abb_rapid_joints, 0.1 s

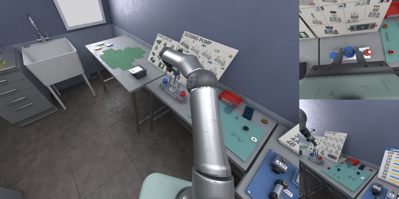R joints -10 55 24 54 -58 65 83, 780 161 210, 46 -37 -81, -63 -78 0, 38. Torso joints 577. Base. Camera 9 169 729, 65 17 -74, 25 -97 0
MoveAbsJ [-10.2,55.5,24.3,54.0,-57.8,65.0,82.6], vmax, fine, tool0;
g_MoveTo 37.7;
Set_torso [576.8];
Set_base [0.0,0.0,0.0];

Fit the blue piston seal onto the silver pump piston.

MoveAbsJ [-10.2,55.7,24.0,54.4,-57.9,64.5,83.0], vmax, fine, tool0;
g_MoveTo 33.3;
Set_base [0.0,0.1,0.0];
